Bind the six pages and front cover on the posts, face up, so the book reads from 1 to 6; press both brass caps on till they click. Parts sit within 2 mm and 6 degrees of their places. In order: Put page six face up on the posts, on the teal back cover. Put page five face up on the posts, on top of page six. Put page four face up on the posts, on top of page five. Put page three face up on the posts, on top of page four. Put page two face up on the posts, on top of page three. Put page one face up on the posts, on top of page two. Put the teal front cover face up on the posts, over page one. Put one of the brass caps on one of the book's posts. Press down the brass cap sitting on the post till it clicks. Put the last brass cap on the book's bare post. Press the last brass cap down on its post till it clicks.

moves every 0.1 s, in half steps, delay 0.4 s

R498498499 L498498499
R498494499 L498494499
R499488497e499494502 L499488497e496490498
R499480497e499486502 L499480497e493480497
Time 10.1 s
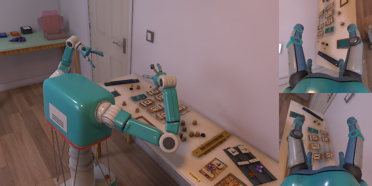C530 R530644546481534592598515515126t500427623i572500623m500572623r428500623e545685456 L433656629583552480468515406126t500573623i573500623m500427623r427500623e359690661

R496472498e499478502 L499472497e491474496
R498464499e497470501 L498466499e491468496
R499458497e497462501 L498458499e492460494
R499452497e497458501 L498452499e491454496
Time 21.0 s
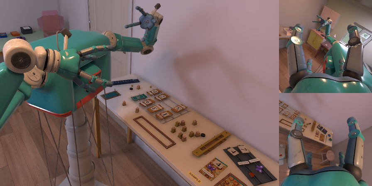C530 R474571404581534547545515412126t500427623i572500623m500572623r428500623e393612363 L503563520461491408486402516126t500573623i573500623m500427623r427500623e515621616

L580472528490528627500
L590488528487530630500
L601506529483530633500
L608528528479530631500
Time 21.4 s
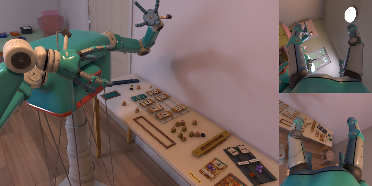C530 R474571404581534547545515412126t500427623i572500623m500572623r428500623e393612363 L510553524471459414561422516126t500573623i573500623m500427623r427500623e510624620

L610550528475528632500
L610572528470524633500e471516515
L601592529467518630500e472508518
L589612532463510628500e472506518
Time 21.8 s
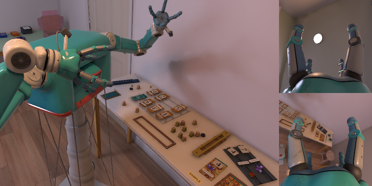C530 R474571404581534547545515412126t500427623i572500623m500572623r428500623e393612363 L534551531512438423597524496126t500573623i573500623m500427623r427500623e505627624

L575628534462502626500e472504518
L558642536463494624500e472500518
L537650539465486620500e474494519
L515652544468478613500e475496517
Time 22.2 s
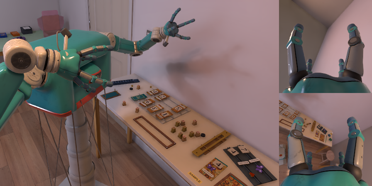C530 R474571404581534547545515412126t500427623i572500623m500572623r428500623e393612363 L559569538557457430530590469126t500573623i573500623m500427623r427500623e498630627

L495650548471470606500e475496515
L478646552475464603500e477492516
L462632553481460595500e480490515
L446622555486456588500e480490515
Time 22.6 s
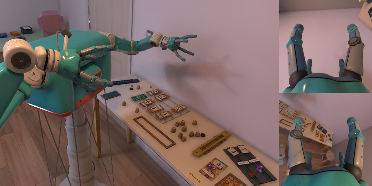C530 R474571404581534547545515412126t500427623i572500623m500572623r428500623e393612363 L571603546581506441454568443126t500573623i573500623m500427623r427500623e492630631

L437606555492454580500e483488514
L428594555497454573500e483488512
L428578553501456564500
L427564550505458557500
